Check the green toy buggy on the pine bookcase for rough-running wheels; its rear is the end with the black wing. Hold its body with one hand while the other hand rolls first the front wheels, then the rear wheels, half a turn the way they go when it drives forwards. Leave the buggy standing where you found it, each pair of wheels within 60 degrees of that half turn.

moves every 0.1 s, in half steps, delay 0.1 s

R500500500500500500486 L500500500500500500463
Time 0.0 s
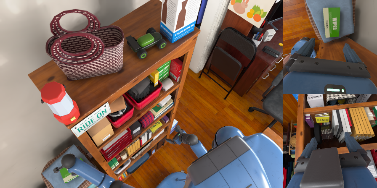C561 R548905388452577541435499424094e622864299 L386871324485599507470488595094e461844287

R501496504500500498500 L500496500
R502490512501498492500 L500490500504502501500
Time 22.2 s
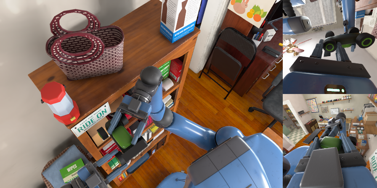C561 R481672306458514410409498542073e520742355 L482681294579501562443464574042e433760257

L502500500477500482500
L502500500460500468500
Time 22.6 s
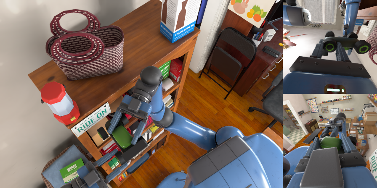C561 R481672306458514410409498542073e520742355 L482681294579501562438502579042e433760257

L502498500425500442500
R502500500 L502500500423500440500
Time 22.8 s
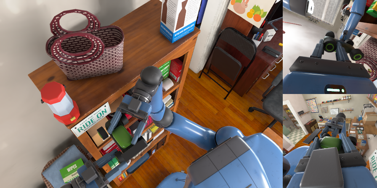C561 R481672306458514410409498542073e520742355 L482681294578501562442537573042e433760257

L502500500423500440500
L502500500423500440500
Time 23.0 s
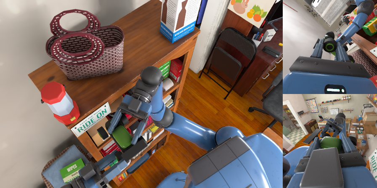C561 R481672306458514411410498543073e520742355 L482681294578501562454568557042e433760257

L502500500423500440500
L502500500423500440500
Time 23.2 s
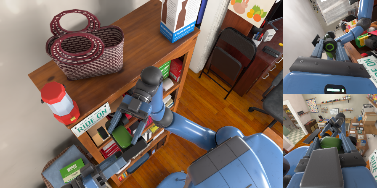C561 R481672306457514411410498543073e520742355 L482681294578501562473590533042e433760257

R502498498500496500500 L502498500422500438500
L502498500422502438500
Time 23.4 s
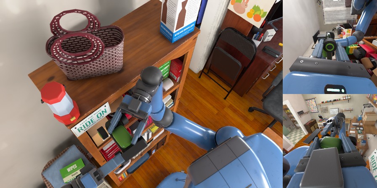C561 R481672306458514410409498542073e520742355 L482681294578501563495600504042e433760257

L502500500422502438500
L502500500423500440500
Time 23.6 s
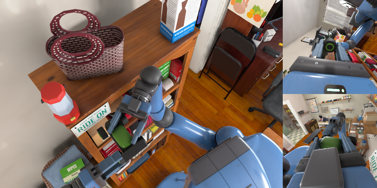C561 R481672306458514410409498542073e520742355 L482681294578501562519595475042e433760257

L502500500423500440500
L502500500427502443500
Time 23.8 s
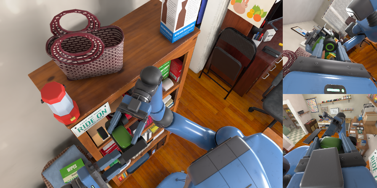C561 R481672306458514410409497542073e520742355 L482681294578501562539577449042e433760257

L502500500437502450500
L504500499451502464500
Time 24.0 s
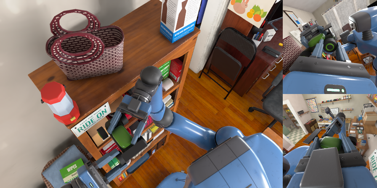C561 R481672306458515411409498542073e520742355 L482681294578501562553553433042e433760257

L504500499468502477500
L502500500484502489500
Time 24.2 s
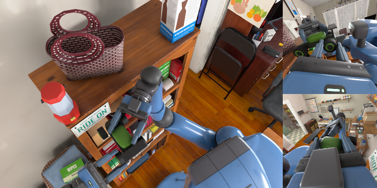C561 R481672306458514410409497542073e520742355 L482680294578501563557539428042e433760257

hold
hold
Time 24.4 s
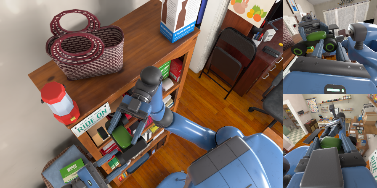C561 R481672306458514410409497542073e520742355 L482680294578501563558536427042e433760257

L502500500500504502515
hold
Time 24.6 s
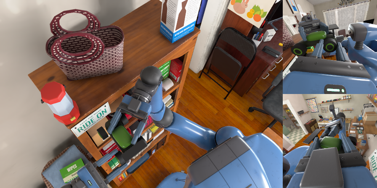C561 R481672306458514411409497542073e520742355 L482680294578501562558537427042e433760257

L504500499500502500500
hold
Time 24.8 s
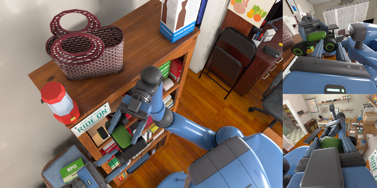C561 R481672306458514410409497542073e520742355 L482681294578501562558537427049e433760257

hold
hold
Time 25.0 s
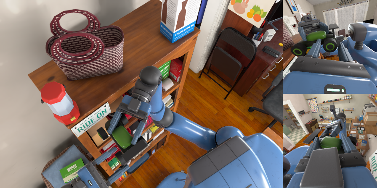C561 R481672306459514410409498541073e520742355 L482681294578501562557536427057e433760258

R502500502500502500500
hold
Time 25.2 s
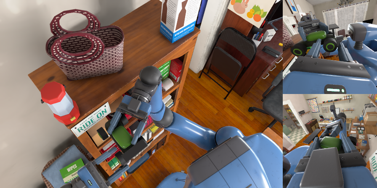C561 R481672306459514410409498541073e520742355 L482681294579501562557536427057e433760258

R502498500 L500500498
L490500490
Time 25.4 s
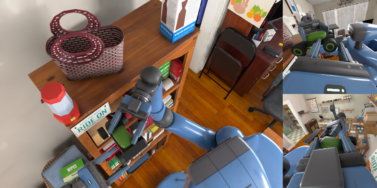C561 R481672306458514410409498542073e520742355 L482681294579501562557536426057e433760258

L479500481
L464498470
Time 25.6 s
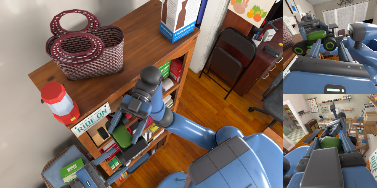C561 R481672306458514410409498542073e520742355 L480681292579501562557536427057e433760256

R500498500 L453498461
R503496508500504502500 L457498465
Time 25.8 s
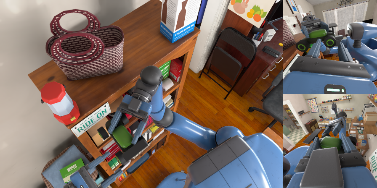C561 R481672307458514410409498542073e520742355 L474680288579501562557536427057e433760252

R509494517500510502500 L472498476
R518492533501516504500 L490500490
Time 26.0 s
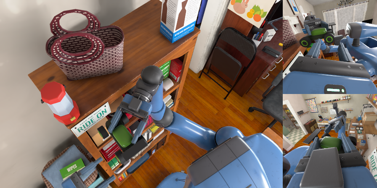C561 R482671308455514412411497545073e521742356 L470680285579501562557536427057e433759250

R527490550501522504500
R535486563501528506500 L505498505
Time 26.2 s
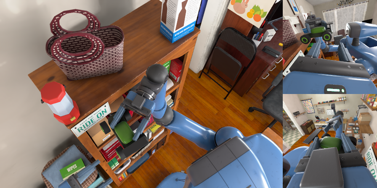C561 R484671313448514416415496552073e522742360 L470681284579501562557537427057e433759249

R537484571501534506500
R537486571501534506500
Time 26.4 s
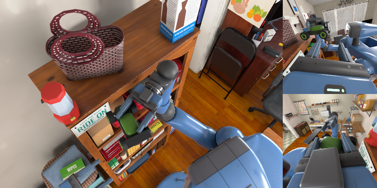C561 R488669321437513424423493563073e525741366 L470680285579501562557536426057e433759249

R534486567501534506500
R534486565501534506500
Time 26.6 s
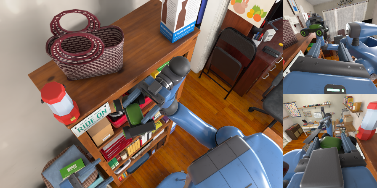C561 R492668329427511433432491573073e529740372 L470680285579501562557536426057e433759249

R534488565501534506500
R534488567501534508500
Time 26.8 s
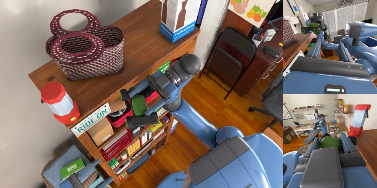C561 R495666337418510443442490581073e533739377 L470680285579501562557536427057e433759249

R536488569499534508500
R537488571499534506500
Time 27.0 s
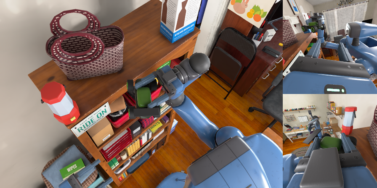C561 R499665344411507454454488588073e537738383 L470680285579501562557536427057e433759249

R537490571499534506500
R536492569499534506500
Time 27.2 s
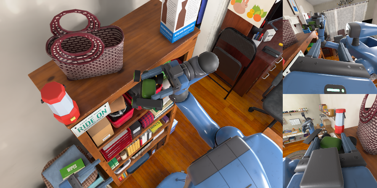C561 R503664352406505466466488593073e543737388 L470680285579501562557536426057e433759249

R534492569499534506500
R534492569499534506500
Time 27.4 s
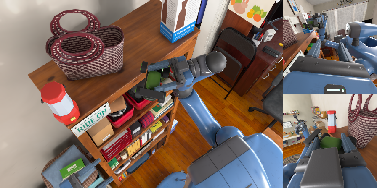C561 R507663360402503479479487597073e548737392 L470680285579501562557536426057e433759249

R533494572497536505500
R531496574497536505500
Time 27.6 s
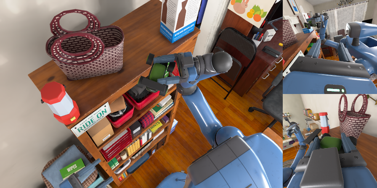C561 R511663368400501493493488599073e553737396 L470680285579501562557536427057e433759249

R529498574497534507500
R523500573499534506500
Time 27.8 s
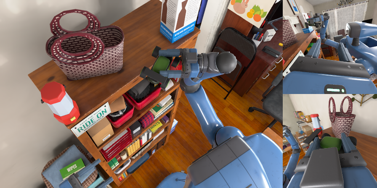C561 R514663377400499506506489599073e557737399 L470680285579501562557536427057e433759249

R516502572499534506500
R504506570497534509500
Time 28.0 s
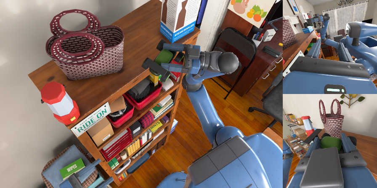C561 R516663385402496519519490598073e558738401 L471680285579501562557536426057e433759249

R490510571495534509500
R474518573492532503500
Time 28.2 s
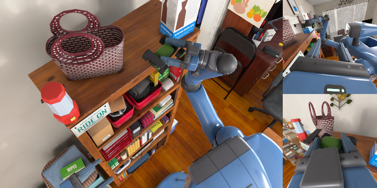C561 R516664393405493532532492594073e554741400 L471680285579501562557536426057e433759249

R461530580489528498500
R451536581488520492500
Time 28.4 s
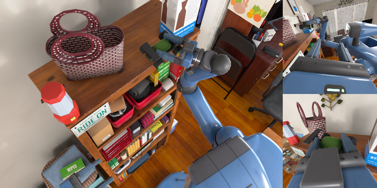C561 R512667402409496542542496590073e549745399 L470680285579501562557536427057e433759249

R449540582487514486500
R455546579487508486500
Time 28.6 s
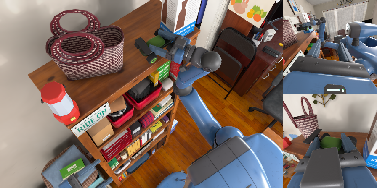C561 R506672411412503547547498588073e547748398 L470681285579501562557536427057e433759249

R463548567488504488500
R472546549490502490500
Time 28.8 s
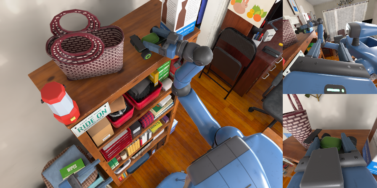C561 R501678419413509549549500587073e546751399 L470680285579501562557536427057e433759249

R481538532495502493500
R488528514497500496500
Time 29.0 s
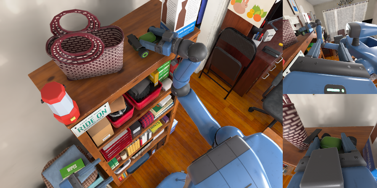C561 R499682424414513549549500587073e545754400 L470680285579501562557536426057e433759249

R492516501
R498506498
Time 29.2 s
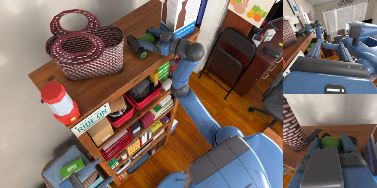C561 R498684424414514549549500587073e545756401 L470680285579501562557536426057e433759249

hold
hold
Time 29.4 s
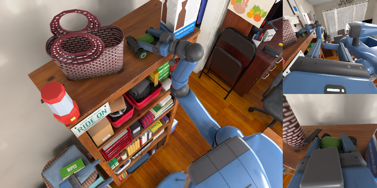C561 R498684424414514548549500587073e545756401 L470680285579501562557536427057e433759249

hold
hold
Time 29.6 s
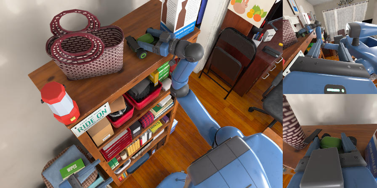C561 R498685424414514548549500587073e545756401 L470680285579501562557536427057e433759249

hold
R502500498
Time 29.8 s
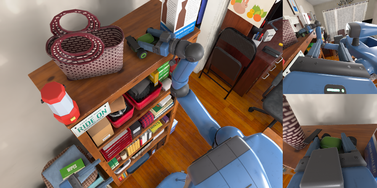C561 R498685424414514548549500587073e545756401 L470680285579501562557536427057e433759249

L500500500
hold
